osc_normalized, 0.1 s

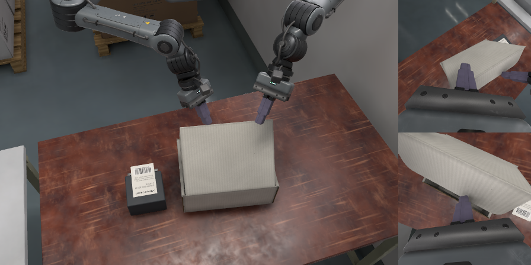R 561 -45 227, 41 30 -86, 59 -81 0, 0. L 650 93 319, 50 -40 -76, -65 -76 -3, 0. Base. Camera 1238 -159 1102, -58 8 -81, 14 99 0

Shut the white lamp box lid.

[0.000, 0.000, 0.000, 0.000, 0.000, 0.000, 1.00, 0.038, -0.006, -0.084, 0.007, 0.022, -0.061, 1.00, 0.000, 0.000, 0.000]
